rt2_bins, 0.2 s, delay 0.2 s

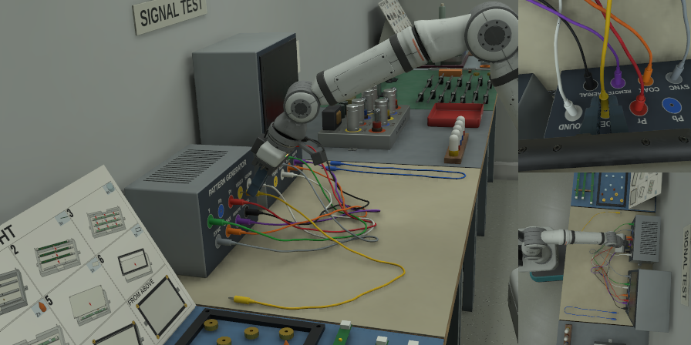R 699 -26 117, 51 -8 -85, 16 99 0, 11. Camera 380 1316 631, 21 -92 -33, -98 -20 -7

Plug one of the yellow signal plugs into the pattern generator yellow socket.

0 134 127 128 128 127 128 255
